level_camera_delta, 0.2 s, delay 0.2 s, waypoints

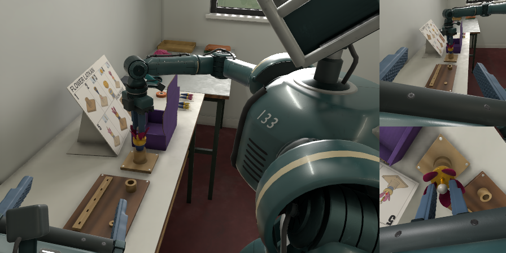R -149 484 877, 1 100 1, 71 0 -71, 22. L -135 268 288, -9 7 99, 94 33 6, 110. Base. Camera 632, 2 47 88, 100 -5 0

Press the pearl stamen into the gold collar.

R502472499500500500540 L500500500 B500500500
